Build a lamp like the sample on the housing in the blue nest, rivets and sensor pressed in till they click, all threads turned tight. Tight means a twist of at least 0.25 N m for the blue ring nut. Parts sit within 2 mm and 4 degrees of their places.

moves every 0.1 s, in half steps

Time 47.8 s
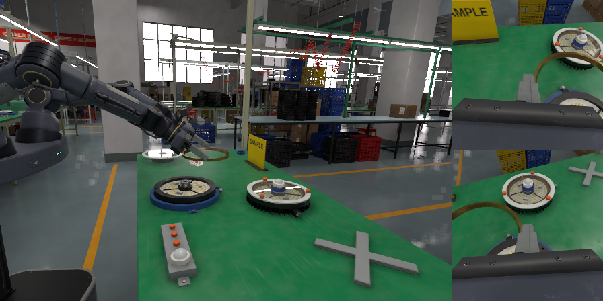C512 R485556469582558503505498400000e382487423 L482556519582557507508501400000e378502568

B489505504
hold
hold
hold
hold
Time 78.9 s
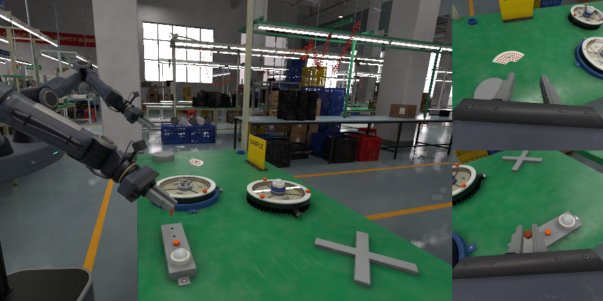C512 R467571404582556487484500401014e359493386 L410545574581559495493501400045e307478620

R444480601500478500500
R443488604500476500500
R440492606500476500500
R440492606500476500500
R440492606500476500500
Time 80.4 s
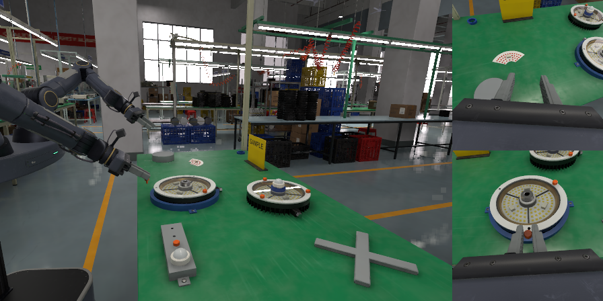C512 R434573467578556527533500405014e365498390 L410545574581559495493501400045e307478620

hold
R518502505
R535508509
R539518511
R527522508499500497500e519520518
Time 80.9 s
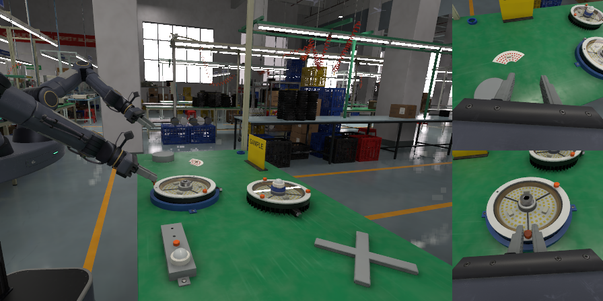C512 R440576469578556527532500405014e367500392 L410545574581559495493501400045e307478620

R513520505
R504512501
R498510499
R496510499
R498508499
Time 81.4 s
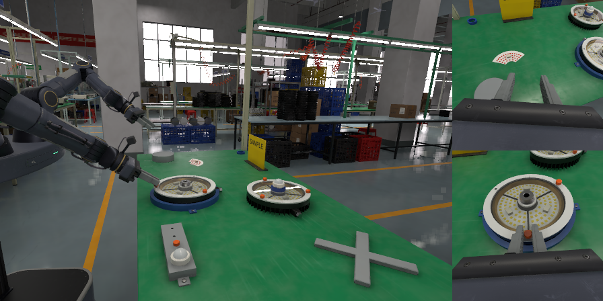C512 R441580470579556527533500405014e369504394 L410545574581559495493501400045e307478620

hold
hold
hold
R499508497
R499518497
R497524497
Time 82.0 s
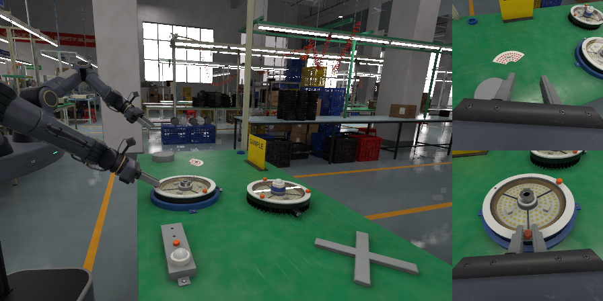C512 R441580470579555527533499406014e369506393 L410545574581559495493501400045e307478620

R499528497
R499528497
hold
hold
R499518497
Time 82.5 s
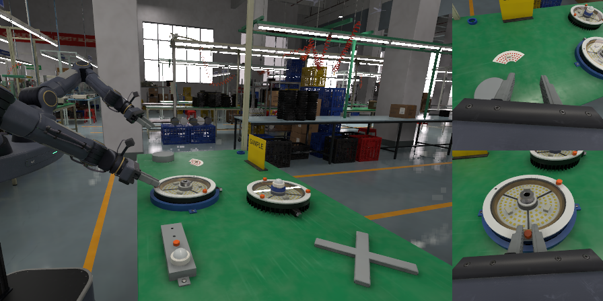C512 R441580470580553527533499406014e369508393 L410545574581558495493501400045e307478620

R499506497
R499500497
R499494497
hold
hold
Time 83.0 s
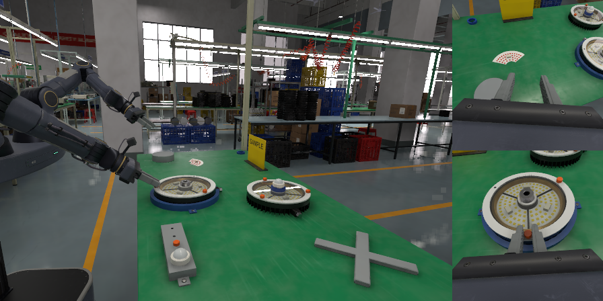C512 R441581470578556527533500405014e369505394 L410545574581559495493501400045e307478620

hold
hold
R498498499500500500500
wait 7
R498498499500500500516
hold
hold
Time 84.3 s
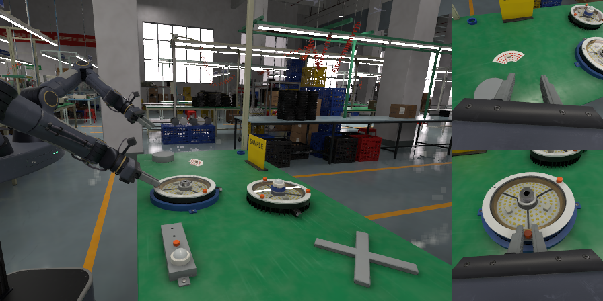C512 R441581470578556527533500405014e369505394 L410545574581559495493501400045e307478620

hold
hold
hold
R498496499
R498476499
